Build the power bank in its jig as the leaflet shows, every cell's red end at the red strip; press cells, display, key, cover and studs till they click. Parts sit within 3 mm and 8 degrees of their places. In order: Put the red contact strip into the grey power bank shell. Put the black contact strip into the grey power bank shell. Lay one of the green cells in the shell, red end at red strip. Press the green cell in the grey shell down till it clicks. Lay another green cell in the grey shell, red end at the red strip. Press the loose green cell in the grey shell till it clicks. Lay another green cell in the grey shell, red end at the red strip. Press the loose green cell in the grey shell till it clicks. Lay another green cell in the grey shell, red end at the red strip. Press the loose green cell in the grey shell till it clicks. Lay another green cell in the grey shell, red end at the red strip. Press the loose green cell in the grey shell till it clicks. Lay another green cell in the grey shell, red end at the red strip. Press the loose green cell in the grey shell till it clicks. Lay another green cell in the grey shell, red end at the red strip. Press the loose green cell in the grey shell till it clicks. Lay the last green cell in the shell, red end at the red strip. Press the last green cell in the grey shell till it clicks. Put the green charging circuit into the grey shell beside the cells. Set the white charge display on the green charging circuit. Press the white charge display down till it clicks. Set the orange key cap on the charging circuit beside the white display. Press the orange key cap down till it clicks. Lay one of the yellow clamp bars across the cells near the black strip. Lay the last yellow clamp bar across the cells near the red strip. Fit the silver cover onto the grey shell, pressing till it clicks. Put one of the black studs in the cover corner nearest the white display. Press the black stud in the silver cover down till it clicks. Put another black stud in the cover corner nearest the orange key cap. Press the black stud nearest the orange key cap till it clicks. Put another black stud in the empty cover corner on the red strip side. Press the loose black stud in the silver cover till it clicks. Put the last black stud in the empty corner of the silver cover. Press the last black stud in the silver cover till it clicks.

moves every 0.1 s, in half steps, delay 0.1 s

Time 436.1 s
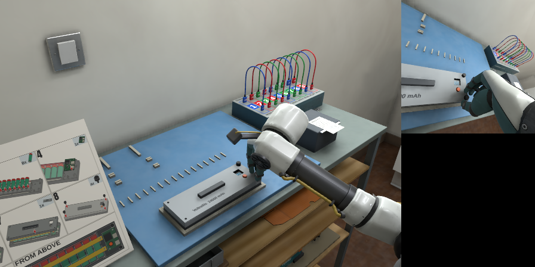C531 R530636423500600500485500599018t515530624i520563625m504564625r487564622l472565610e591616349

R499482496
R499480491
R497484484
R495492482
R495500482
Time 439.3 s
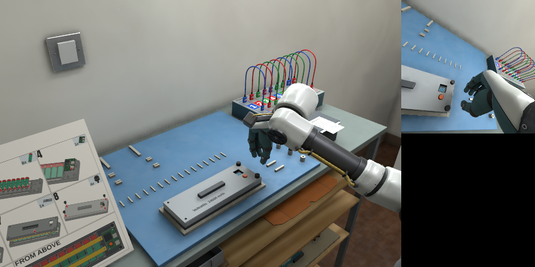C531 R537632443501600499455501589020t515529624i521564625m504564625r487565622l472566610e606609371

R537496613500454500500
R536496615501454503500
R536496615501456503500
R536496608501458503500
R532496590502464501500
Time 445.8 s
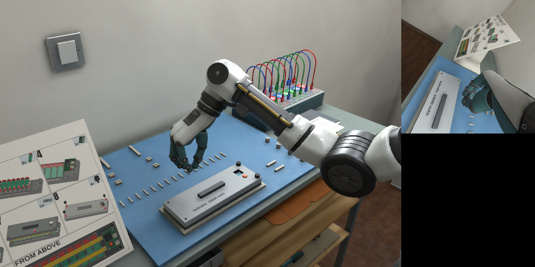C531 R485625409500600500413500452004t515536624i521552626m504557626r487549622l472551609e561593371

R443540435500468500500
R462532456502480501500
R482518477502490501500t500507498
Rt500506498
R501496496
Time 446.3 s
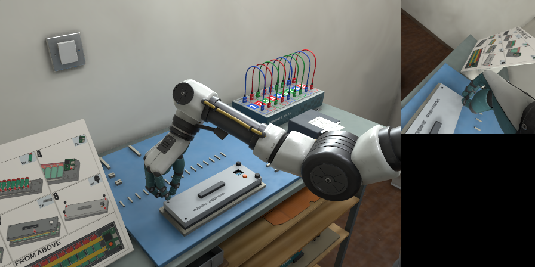C531 R476632400500600500422500437003t515536624i521552626m504557626r487549622l472551609e553589366

hold
hold
R501498498
hold
hold
hold
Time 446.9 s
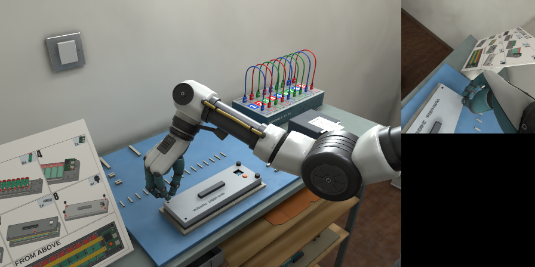C531 R476632399500600500422500438003t515536624i521552626m504557626r487549622l472551609e553590366

hold
R503502499
R502510501
R502512501
R501508498
R503502499
hold
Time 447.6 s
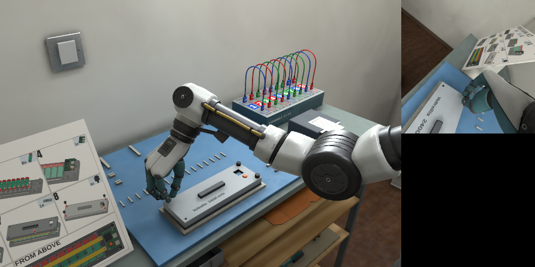C531 R476634400500600500422500438003t515536624i521552626m504557626r487549622l472551609e553590366

R503500499
R499500497t500507498
Ri499498499m500494498
R497500495t500508498
R500500494t500508497
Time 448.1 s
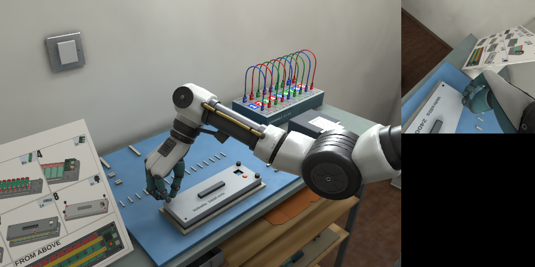C531 R476635400500600500422500438003t515536624i521552625m504557626r487549622l472551609e553589367

R502500492
R504500493m501494497
R506500496
R503500499t500506498i500499499
R500500500t500505499m501495498
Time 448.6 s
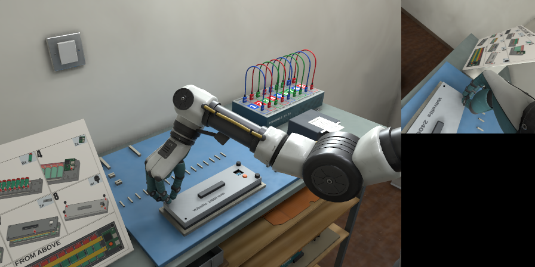C531 R477635400500600500422500438003t515537624i521553625m504557626r487549622l472551609e554590366

R500502500
R501504498t499505499i500499500
Rt499506498
Rt500507498
Rt500508497i500498499m500494497
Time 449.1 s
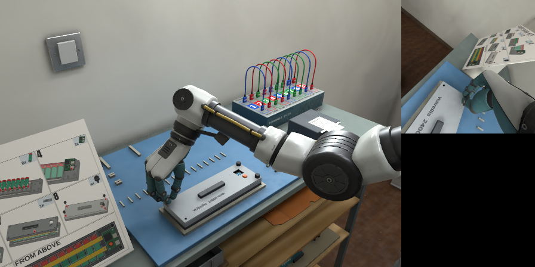C531 R476636400500600500422500438003t516537624i521553625m504557626r487549622l472551609e553590366

hold
hold
R501488498t499505499i500499500
R501476496
R501472496
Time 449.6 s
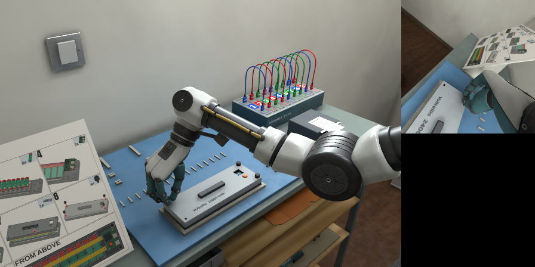C531 R476635400500600500422500438003t515536624i521553625m504557626r487549622l472551609e553590366

R501478496m500495498
R501486498
hold
hold
hold
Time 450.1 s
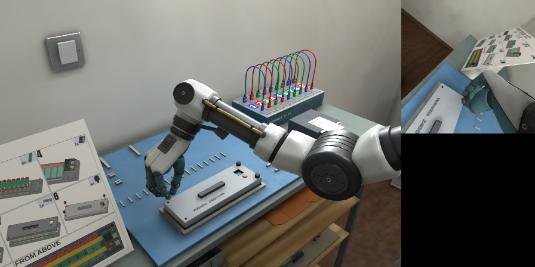C531 R477632400500600500422500438003t515536624i521553625m503557626r487549622l472551609e553589367

R501496496
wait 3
R501504496
R501510496
R501512496
R501508496
R503504499
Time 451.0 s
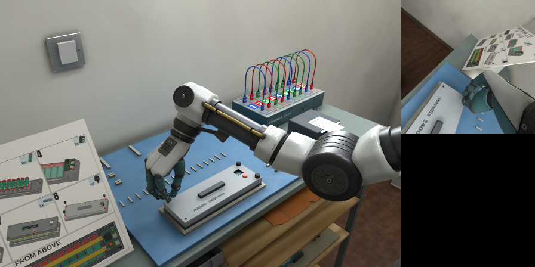C531 R477635400500600500422500438003t515536624i521553625m503557626r487549622l472551609e554590366

hold
R502498501
R500496500
R498496499
R496496499
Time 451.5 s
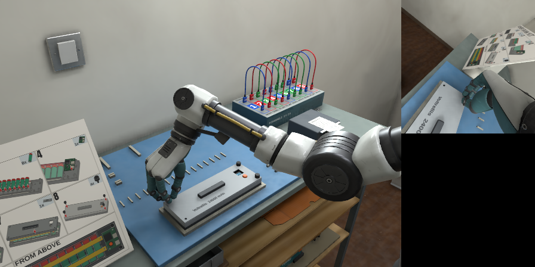C531 R477635400500600500422500438003t515537624i521553625m503557626r487549622l472551609e553590367

R497498495
R498498493
R499498491
R500496494
R502496492
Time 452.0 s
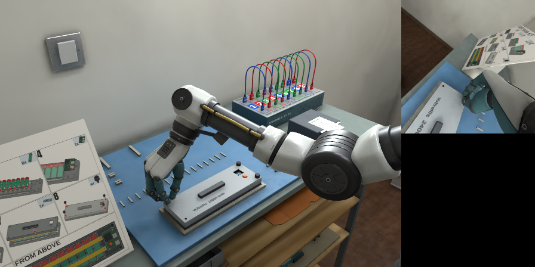C531 R476635399500600500422500438003t515536624i521553625m503557626r487549622l472551609e553590366

R504496493
R506498496
R505496497
R506496500
R504496501
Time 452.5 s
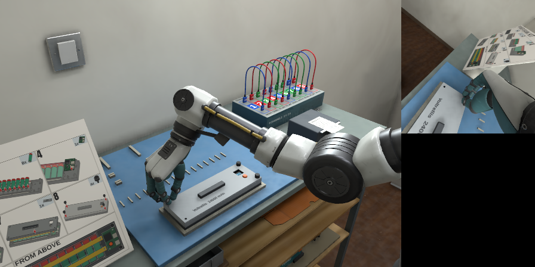C531 R477635399500600500422500438003t515536624i521553625m503557626r487549622l472551609e554591366

R502498501
R498500499
R498502499
R499502497
hold
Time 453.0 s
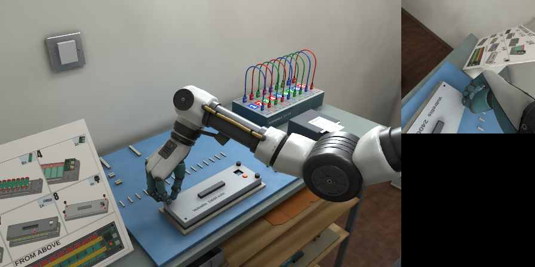C531 R477636400500600500422500438003t515536624i521552625m503557626r487549622l472551609e554590366

hold
hold
Rt499504499m501496499
Rt499501500i500499500m500499500
R501498498t500499500i500501500m500501500r500501500l500501500
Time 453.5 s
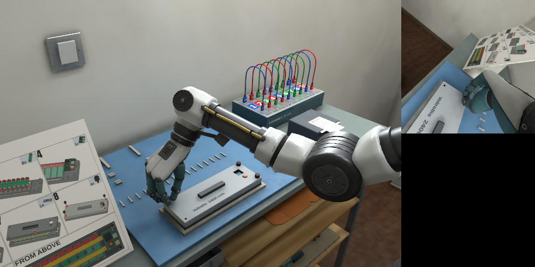C531 R477636400500600500422500438004t515536625i521552625m504557626r487549622l472551609e554590366

Rt500497500i500504500m500503500r500504500l500504500
Rt500495500i500506500m500505500r500506500l500506500
Rt500494500i500509500m500506499r500510500l500512500
Rt500497500m500503499r500509499
Rr500509500l500508500
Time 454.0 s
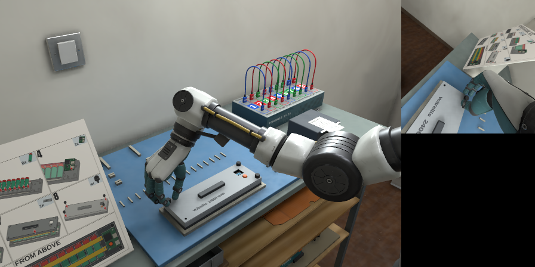C531 R477636400500600500422500438018t515530625i521561625m503564625r487559621l472562609e554590366

R501494496t500501500
R501488496
R503482497
R508480501
R518484504
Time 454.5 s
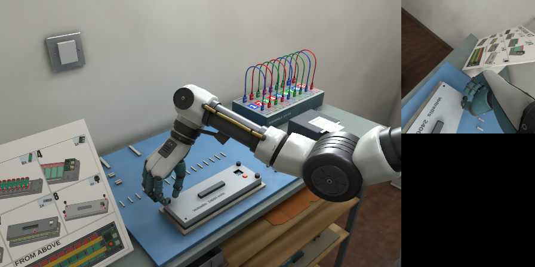C531 R477634400500600500422500438017t515531625i521563625m503564625r487564622l472566609e554590366

R520492502
R518500502
R513512498499500497500
R507522498
R506532496499500496500
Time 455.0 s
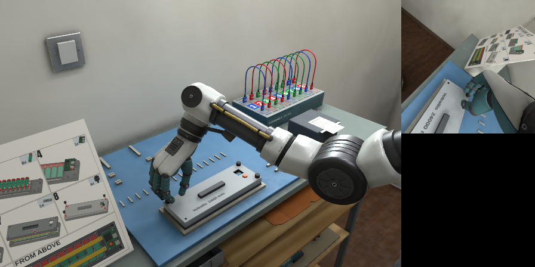C531 R480635401500600500422500438016t515531625i521563625m504562623r487564622l472566609e556592367

R509540497m501501501
R513538498500500494500m501502503
hold
hold
R512504502497500495500m500504506
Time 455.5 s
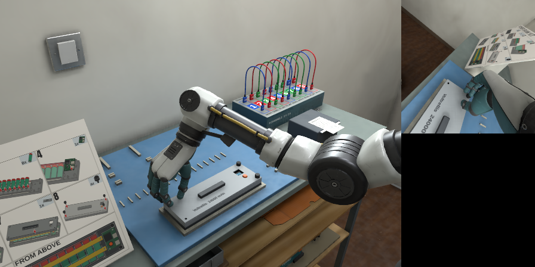C531 R480636400499600500422500437015t515531625i521563625m504560620r487564622l472566609e556592367

R508480502499502497500m500505507
R504470501m500506508
R504468499501504498500t500499500i500502500m500506504r500501500l501501500
R522476511501514498500m500501499
R548488528500530500500m500498497l500501500
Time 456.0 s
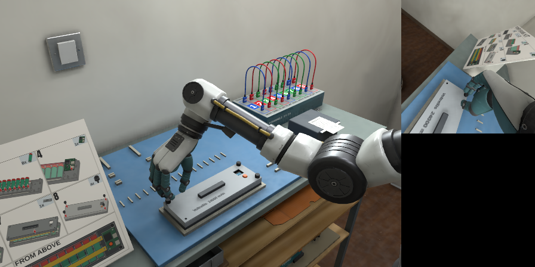C531 R482631402501600500419500441020t515530625i521564625m504567628r487565622l473566609e558593367

R578498550500548500500m500497497
R597498565500560500500
R606498570500566500500
R606498570500566500500
R602498569500566500500
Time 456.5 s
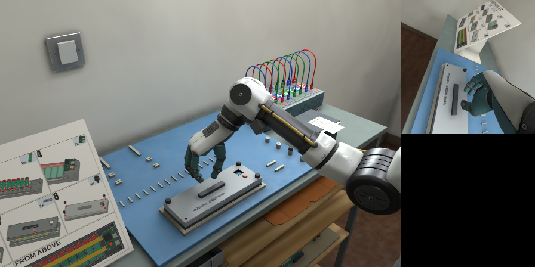C531 R507632420500600499400500491019t515530625i521564625m504564625r487565622l472567609e584605373

R602498569501566498500
R604498569501568498500
R606498570500568500500
R606498570502566501500
R604498569500566500500
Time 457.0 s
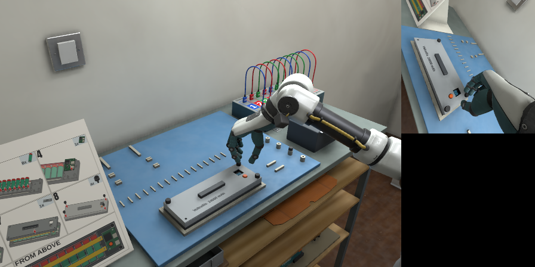C531 R530632436500600500409500541019t515530625i521564625m504564625r487565622l472567609e613603380

R604498569500568500500
R603498571500568500500
R601498571500566500500
R599498570501564498500
R581498556501554498500
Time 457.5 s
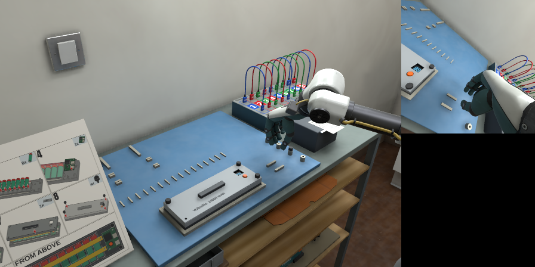C531 R555632454500600499445500583019t515530625i521564625m504564625r487565622l472567609e635591387

R557498537500540500500
R530498518502520501500
hold
R500498500501502498500
hold
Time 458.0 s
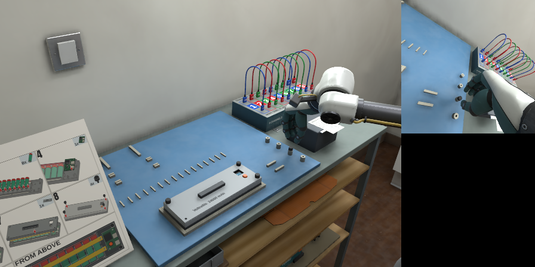C531 R563632459500600500461500592019t515530625i521564625m504564625r487565622l472567609e639587389

hold
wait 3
R497498497
hold
hold
hold
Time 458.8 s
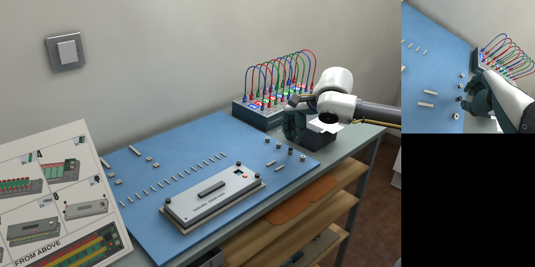C531 R563632459500600500461500592019t515530625i521564625m504564625r487565622l472567609e638588389

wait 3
R496508501
R493518502
R494524500
R496526499500498500500
R499526497
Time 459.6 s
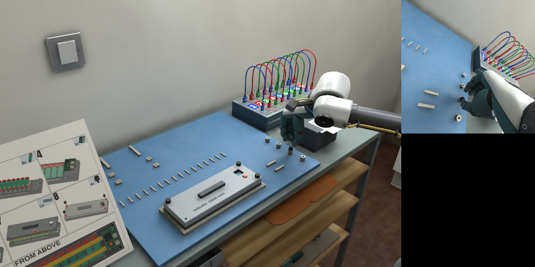C531 R562637460500600500461500592019t515530625i521564625m504564625r487565622l472567609e635592386

R499526497
R499520497
R501514498t500505500i500496500m500495500r500495500l500495500
hold
Rt500505500i500496500m500495500r500495500l500495500
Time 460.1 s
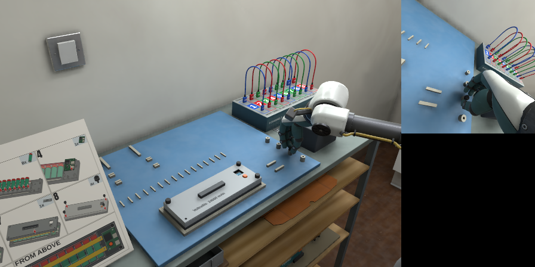C531 R562642460500600500460500592013t515533625i521562625m504560625r487561622l472563609e633595384

Rt500505500i500496500m500495500r500494500l500495500
Rt500505500i500496500m500495500l500495500
Rt500500499i500495500m500500499r500494500l501495500
Ri500495500r500495500l501495500
Rt500500499i500495500m500500499l500496500
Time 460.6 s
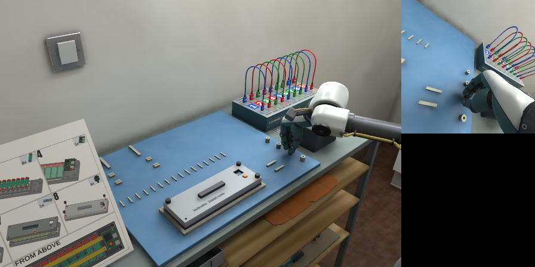C531 R562642460500600500460500592007t515535624i521555625m504559625r487553622l473555609e633595384

Rt500501500i500497500l500498500
Rt500506499i500499499m500498500
Rt500507498i500499498m500498499
Rt500507498i499498499m500497499r500499500l500499500
hold
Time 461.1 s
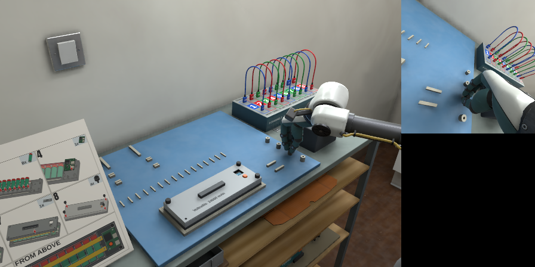C531 R562642460500600500460500592004t515537624i521554625m504559626r487551622l472553609e633595384

Rt500504499m500496499
Ri500497499
Rt500505499
R499492497
R499486497t500506498
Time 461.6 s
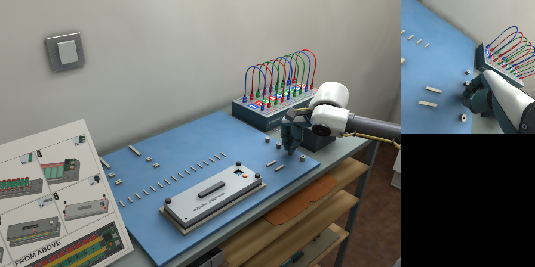C531 R562641460500600500460500592003t515537624i521553625m504558626r487550622l472552609e633595384

R499478497t500507498i500497499m500496498l500499500
R498470499
R492462491500496500500
R476454476500484500500m501495498
R455448456500470500500
